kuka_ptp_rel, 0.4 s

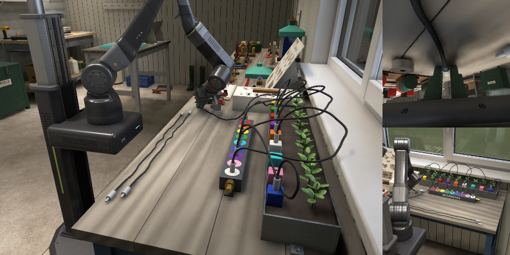R joints -21 49 89 46 69 43, 405 240 866, -46 54 -70, -76 -65 0, 11. Torso joints 453. Base. Camera 678 -957 1278, -24 89 -39, 97 25 -1

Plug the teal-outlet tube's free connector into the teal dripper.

PTP_REL {A1 1.94, A2 -6.02, A3 -1.25, A4 -3.31, A5 5.56, A6 4.41}
GRIP(0.0)
